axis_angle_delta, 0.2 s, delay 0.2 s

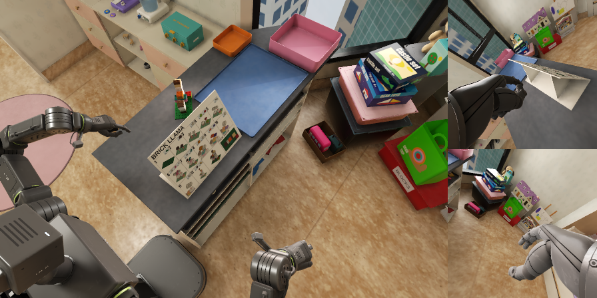R 482 -417 360, 0 1 -100, 89 -45 0, 44, tips 12 11 104, 20 68 105, 5 68 106, -8 34 55, -18 33 50. L 388 303 354, 0 0 -100, -97 25 0, 0, tips 28 -66 79, 24 -92 102, 4 -34 54, -8 -32 49, -18 -31 46. Base. Camera 336 -344 1157, 30 33 -89, 66 -75 -6

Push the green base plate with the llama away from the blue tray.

right position: 0.0 0.0 0.0; thumb: 0.0 -0.1 0.0; index: 0.0 0.0 0.0; ring: 0.0 0.0 0.0; little: 0.1 0.0 0.0
left position: 8.4 3.5 -7.8; rotation: 0.29 -0.26 0.92 7.3; thumb: 0.0 0.0 0.0; index: 0.0 0.0 0.0; middle: 0.0 0.0 0.0; ring: 0.0 0.0 0.1; little: 0.0 0.0 0.0
base: 0.0 0.0 0.0
